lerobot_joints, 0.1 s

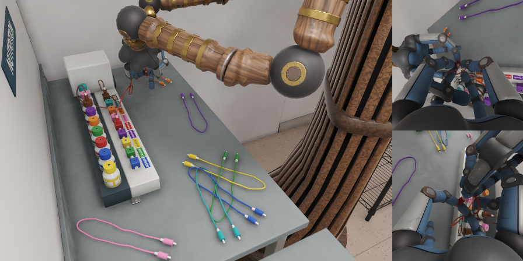R joints 21 27 -54 68 72 -76 5, 621 99 1040, -19 74 -64, 97 24 0, 5, tips 0 -12 162, 116 0 177, 1 13 162, -123 0 174. L joints 80 21 -92 101 54 -76 -10, 614 125 1082, 21 -61 -77, -85 27 -45, 28, tips 0 24 179, 24 0 179, 0 -24 179, -24 0 179. Torso joints 708. Base. Camera 219 988 1562, 19 -75 -63, -97 -24 1
{"right_j1.pos": 21.0, "right_j2.pos": 27.0, "right_j3.pos": -54.1, "right_j4.pos": 68.0, "right_j5.pos": 71.7, "right_j6.pos": -76.0, "right_j7.pos": 5.1, "right_grip.pos": 3, "right_thumb_x.pos": 0.0, "right_thumb_y.pos": -12.3, "right_thumb_z.pos": 162.1, "right_index_x.pos": 115.5, "right_index_y.pos": -0.3, "right_index_z.pos": 176.6, "right_middle_x.pos": 0.9, "right_middle_y.pos": 12.7, "right_middle_z.pos": 162.3, "right_ring_x.pos": -122.9, "right_ring_y.pos": 0.3, "right_ring_z.pos": 174.4, "left_j1.pos": 80.3, "left_j2.pos": 21.4, "left_j3.pos": -92.2, "left_j4.pos": 101.4, "left_j5.pos": 54.4, "left_j6.pos": -76.3, "left_j7.pos": -10.3, "left_grip.pos": 14, "left_thumb_x.pos": 0.0, "left_thumb_y.pos": 23.9, "left_thumb_z.pos": 179.1, "left_index_x.pos": 23.8, "left_index_y.pos": 0.2, "left_index_z.pos": 178.8, "left_middle_x.pos": 0.1, "left_middle_y.pos": -23.7, "left_middle_z.pos": 179.1, "left_ring_x.pos": -23.9, "left_ring_y.pos": 0.3, "left_ring_z.pos": 179.2, "t1.pos": 707.7, "forward.pos": 0.0, "left.pos": 0.0, "turn_left.pos": 0.0}

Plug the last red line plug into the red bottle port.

{"right_j1.pos": 21.0, "right_j2.pos": 27.0, "right_j3.pos": -54.2, "right_j4.pos": 68.0, "right_j5.pos": 71.7, "right_j6.pos": -76.0, "right_j7.pos": 5.1, "right_grip.pos": 0, "right_thumb_x.pos": 1.0, "right_thumb_y.pos": 5.6, "right_thumb_z.pos": 146.1, "right_index_x.pos": 115.6, "right_index_y.pos": -0.3, "right_index_z.pos": 176.5, "right_middle_x.pos": -0.1, "right_middle_y.pos": -15.3, "right_middle_z.pos": 136.4, "right_ring_x.pos": -122.5, "right_ring_y.pos": 0.3, "right_ring_z.pos": 174.6, "left_j1.pos": 78.8, "left_j2.pos": 21.2, "left_j3.pos": -91.8, "left_j4.pos": 100.2, "left_j5.pos": 53.6, "left_j6.pos": -75.4, "left_j7.pos": -10.2, "left_grip.pos": 9, "left_thumb_x.pos": 0.0, "left_thumb_y.pos": 18.0, "left_thumb_z.pos": 179.1, "left_index_x.pos": 18.8, "left_index_y.pos": 0.2, "left_index_z.pos": 178.8, "left_middle_x.pos": 0.1, "left_middle_y.pos": -18.6, "left_middle_z.pos": 178.9, "left_ring_x.pos": -17.9, "left_ring_y.pos": 0.3, "left_ring_z.pos": 179.2, "t1.pos": 707.7, "forward.pos": 0.1, "left.pos": 0.1, "turn_left.pos": 0.0}
